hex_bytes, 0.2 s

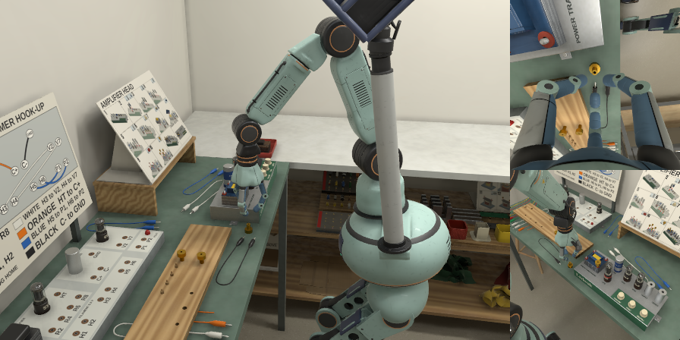R -30 725 1277, 0 100 0, 63 0 -77, 28, tips 0 -22 147, 19 11 147, -19 11 146. Base. Camera 1668, -1 42 91, 100 1 0

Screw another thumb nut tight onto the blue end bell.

7F98098D280C80A7E3CDD800800800800800800800800800800800800
